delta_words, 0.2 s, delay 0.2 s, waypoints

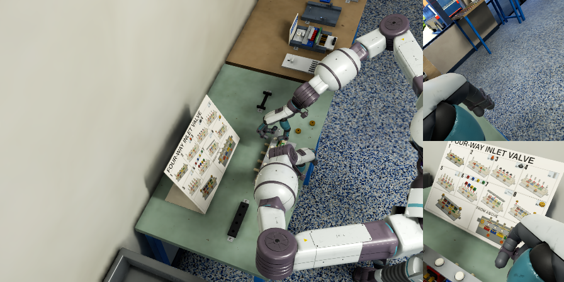R 154 1648 1158, -8 93 -35, -98 -1 17, 21, tips 24 30 133, 26 87 135, 9 55 93. L 259 1639 985, 0 100 1, -72 0 -69, 119, tips 22 14 152, 34 -130 154, 9 -130 155. Base. Camera 1772, -6 82 58, 100 7 0

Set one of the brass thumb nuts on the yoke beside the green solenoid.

R right 10 up 10 away 24 tipaway 21 ccw 7 tipright 3 close 1t500499500i500500500m500499499 L left 1t500499501i500501500m500500500 B499500500
